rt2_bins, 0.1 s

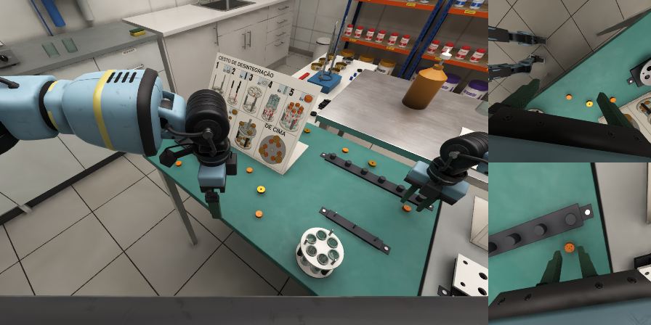R 450 -485 39, 0 -1 -100, -71 -70 1, 31. L 411 59 150, 0 -1 -100, 100 -1 0, 110. Base. Head 0 47. Camera 120 0 562, 68 0 -73, 0 -100 0

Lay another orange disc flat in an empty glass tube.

0 128 128 125 128 128 128 184 128 128 128 128 128 128 0 128 128 128 128 128
